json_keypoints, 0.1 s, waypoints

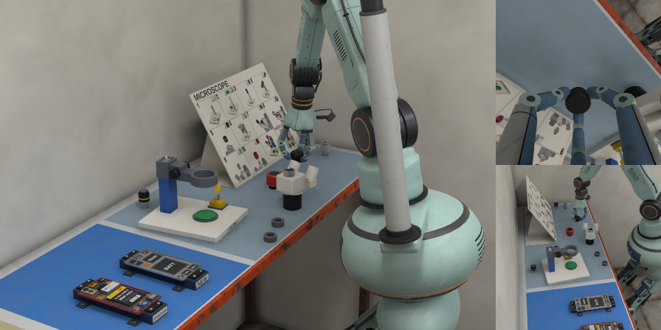R 260 -335 859, 8 -5 -100, 3 100 -5, 32, tips 0 -24 146, 20 11 146, -22 13 146. Base. Camera -305 1759 1683, 30 -88 -37, -95 -32 -1
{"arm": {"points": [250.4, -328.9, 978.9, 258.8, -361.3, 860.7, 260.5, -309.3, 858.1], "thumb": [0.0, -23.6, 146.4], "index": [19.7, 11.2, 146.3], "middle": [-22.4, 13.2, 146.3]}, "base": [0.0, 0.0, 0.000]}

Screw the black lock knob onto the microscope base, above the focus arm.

{"arm": {"points": [306.2, -284.7, 1009.0, 322.1, -309.8, 891.2, 315.2, -273.1, 888.4], "thumb": [0.0, -8.0, 139.8], "index": [1.2, 0.7, 136.8], "middle": [-2.4, 1.7, 136.7]}, "base": [-0.5, 0.1, 0.000]}
